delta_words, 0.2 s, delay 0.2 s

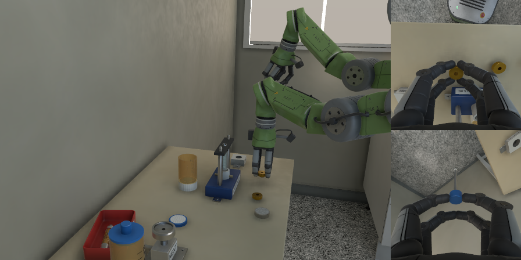R 303 269 1385, -20 94 28, -82 0 -57, 17, tips 18 -16 131, 18 17 131, -18 5 130, -18 -6 130. L 209 478 1038, 0 100 0, -29 0 -96, 2, tips 19 9 146, 18 -9 146, -18 -9 146, -18 10 146. Base. Camera 519, 0 31 95, 100 0 0

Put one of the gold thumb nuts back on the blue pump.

R right 0 close 15t500514491i501477484m500479485r500520485 L left 3 up 18 ccw 10 close 2t500496499i500506497m500506497r500493497 B500500500
